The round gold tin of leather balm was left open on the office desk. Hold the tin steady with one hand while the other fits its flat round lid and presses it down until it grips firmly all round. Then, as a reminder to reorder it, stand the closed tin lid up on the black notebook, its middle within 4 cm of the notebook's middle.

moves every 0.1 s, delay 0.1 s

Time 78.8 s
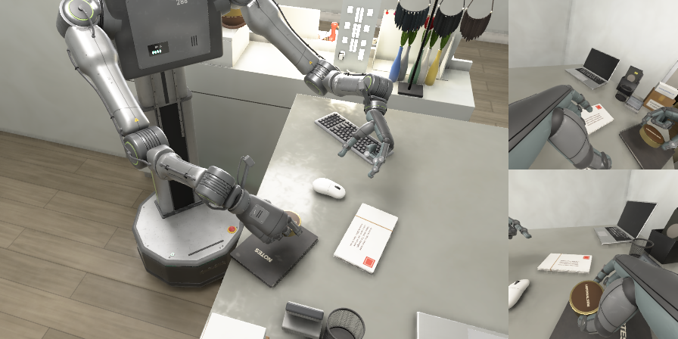C543 R521714424537583542574500433043t518514648i518597649m507554575r488551566l474550561e424689478 L577694467439562451438500578063t518499648i518389649m508448588r488452578l475453571e565696587

R480528487
R489524494
R495517498
R497511500
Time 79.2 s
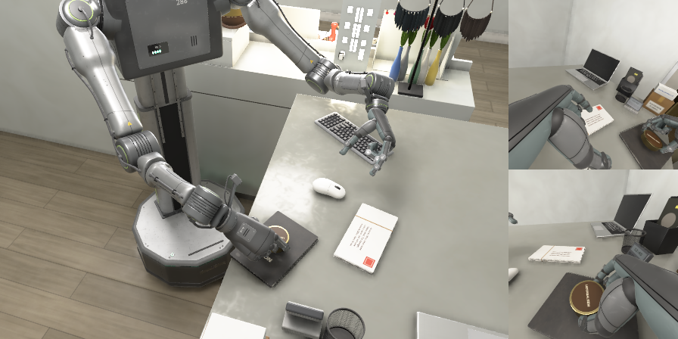C543 R515723419537583542575501434043t518515648i518597649m507554575r488551566l474550561e418691475 L578693468438561451438500578063t518499648i518389649m508448588r488452578l475453571e566695589

R498506501
L498498500
hold
hold
hold
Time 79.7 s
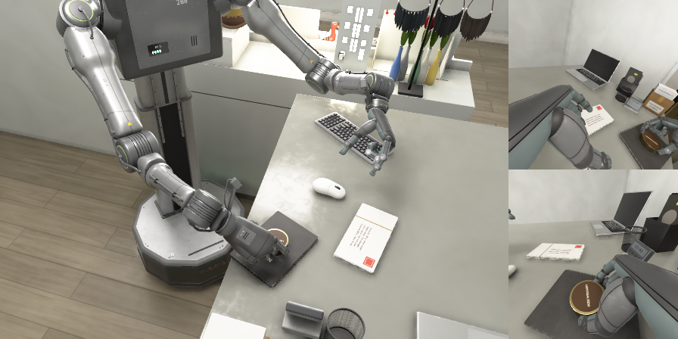C543 R515726419537583542575500433043t518515648i518598649m507554575r488551566l474550561e418691476 L578693468438561451438500579063t518499648i518389649m508448588r488452578l475453571e566695588

hold
hold
hold
L499500501
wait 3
Rt501512499i500488499
Rt500504500i500496500
Rt500499500i500501500
hold
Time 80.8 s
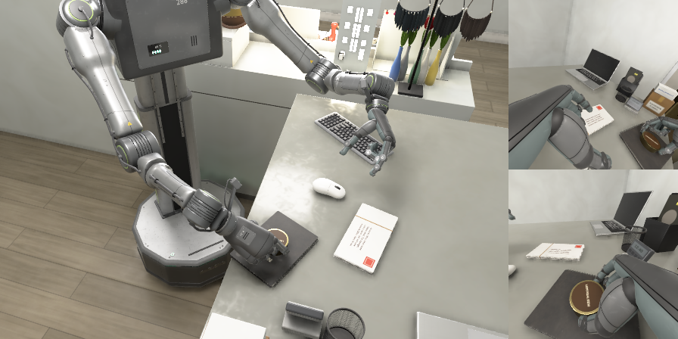C543 R515726419537583542575500433045t518514648i518599649m507554575r488551566l474550561e418691476 L578694468438561451438500579063t518499648i518389649m508448588r488452578l475453571e566696589

Rt500499500i500501500
hold
Rt500497500i500503500
Rt500492500i500507500m500499504r500498503l501498502
Rt500490500i500510500m500498508r500499504l500499504
Ri500506500m500498509r500498508l501497505
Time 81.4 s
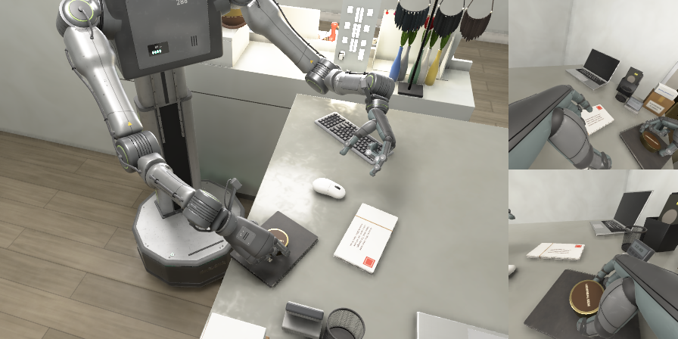C543 R515726419537583542575500433053t518508648i518605649m507553577r488550568l474548562e418692476 L578694468438561451438500578063t518499648i518389649m508448588r488452578l475453571e566696589

Rt500497500m500499508l501499506
Rm500500505r500500504
R498497500t500498500i500502500m500500503r500500502l500501503
R496491499m500500502r500500502l500500502
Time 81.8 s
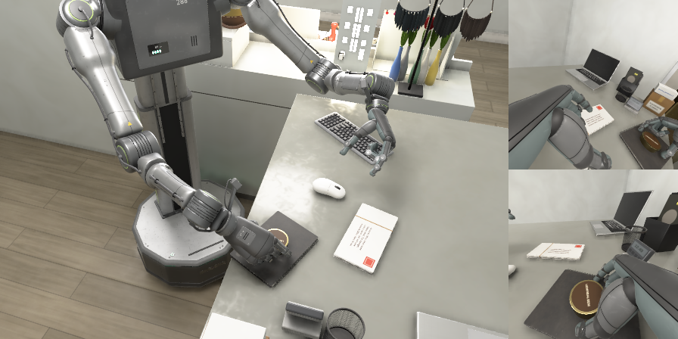C543 R515726419537583542575500433059t518503648i518609649m507552587r488549575l475547568e418692476 L578694468438561451438500578063t518499648i518389649m508448588r488452578l475453571e566696589

R494484497r500500502l500500502
R489475494500500499500r500500502
R484468492502500498500r500499502l501500501
R475463490506500495500
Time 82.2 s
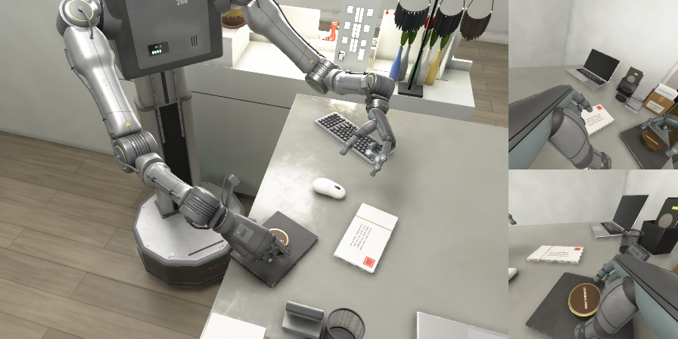C543 R513721418537583542574500433062t518501648i518611650m507552588r488549577l474547570e417691474 L578694468438561451438500579063t518499648i518389649m508448588r488452578l475453571e566696589

R466462488510500492500 L498498500
R459463487512499489500
R456465488513499488500
R459469490512499489500
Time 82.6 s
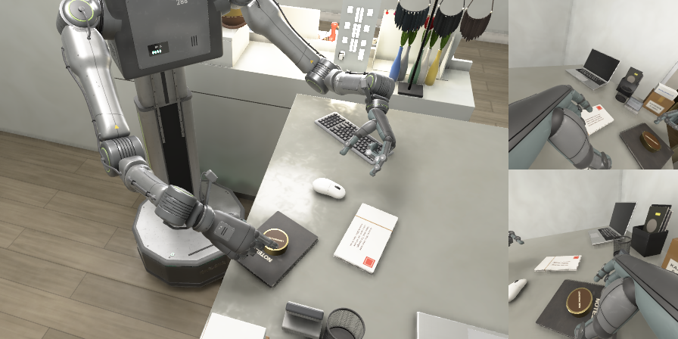C543 R503708414544574550575500433062t518501648i518611650m507552588r488548578l475547571e408690469 L578693468438561451438500579063t518499648i518389649m508448588r488452578l475453571e566696588

R466474492510500491500
R475480495508500493500
R482486497506500495500
R489492499
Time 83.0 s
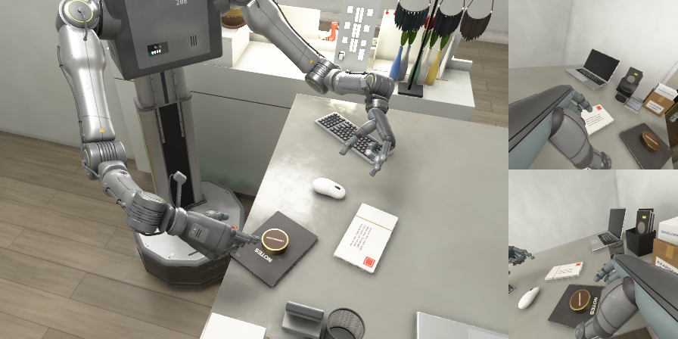C543 R493700412551564557575500433062t518500648i518611650m507552588r488548578l475547571e398689464 L578693467438561451438500579063t518499648i518389649m508448588r488452578l475453571e566695589

hold
hold
hold
hold
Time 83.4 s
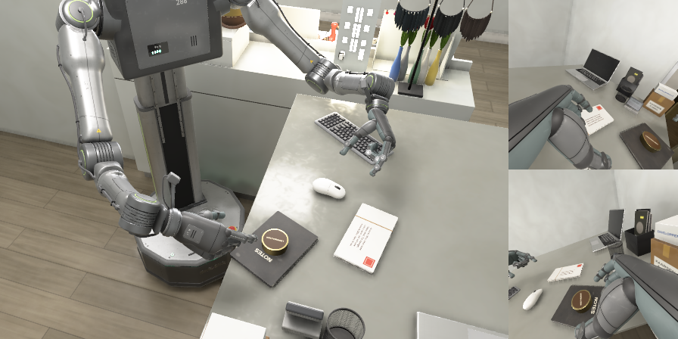C543 R491699411552562559575500433062t518500648i518611650m507552588r488548578l475547571e395689463 L578693467438562451438500578063t518499648i518389649m508448588r488452578l475453571e566695589

hold
hold
hold
hold
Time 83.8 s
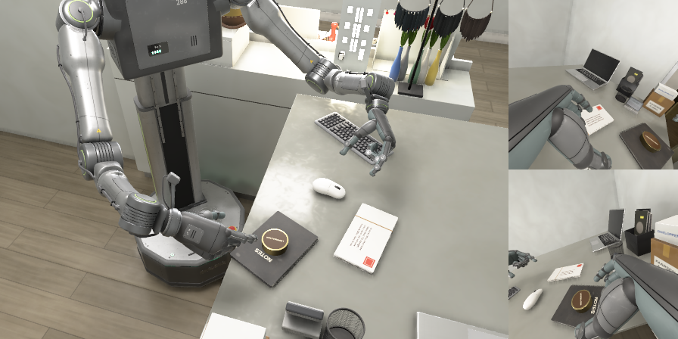C543 R491699411552562559575500433062t518500648i518611650m507552588r488548578l475547571e395689463 L578693467438561451438500579063t518499648i518389649m508448588r488452578l475453571e566695588

hold
hold
hold
hold
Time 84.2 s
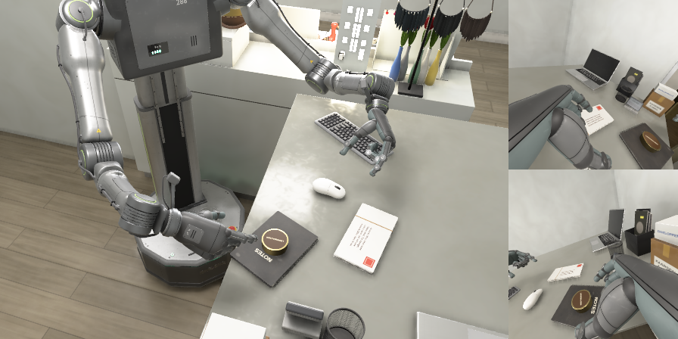C543 R491699411552562559575500433062t518500648i518611650m507552588r488548578l475547571e395689463 L578693467438561451438500579063t518499648i518389649m508448588r488452578l475453571e566695588

done
